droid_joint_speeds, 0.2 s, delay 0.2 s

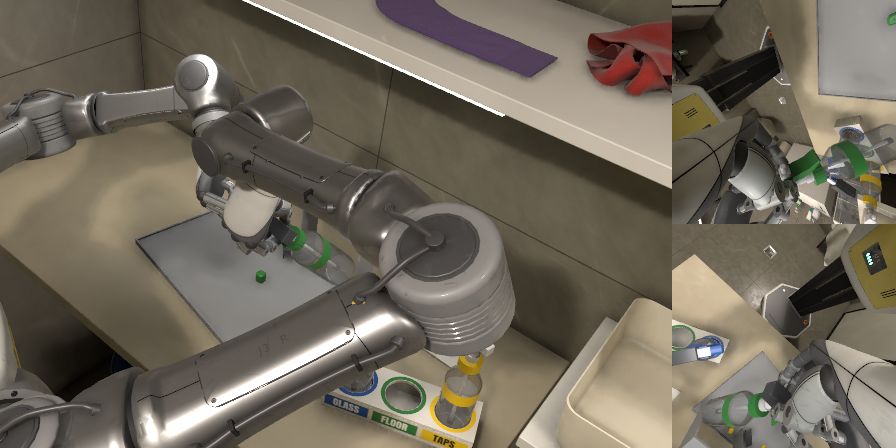R joints 110 50 -80 125 110 -66 -97, 531 10 314, 63 31 -71, -75 -3 -67, 17, tips 16 32 134, 25 65 135, 6 66 135, -11 47 60. L joints 55 52 -37 100 -59 78 5, 538 53 307, 25 -94 -22, 75 4 66, 12, tips 15 -31 134, 16 -70 136, 7 -48 68, -11 -47 60. Torso joints 715. Base. Camera 29 -606 976, 55 55 -63, 75 -65 10

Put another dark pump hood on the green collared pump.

[0.00, 0.00, 0.00, 0.00, 0.00, 0.00, 0.00, 0.98, 0.000, 0.000, 0.005, 0.000, 0.000, 0.000, 0.000, 0.000, 0.000, 0.000, 0.000, 0.000, -0.03, 0.05, 0.03, 0.01, 0.03, 0.03, -0.03, 0.81, 0.000, 0.000, 0.000, 0.000, 0.005, 0.002, -0.003, 0.003, 0.029, 0.000, 0.003, 0.015, 0.000, 0.000, 0.000, 0.00]
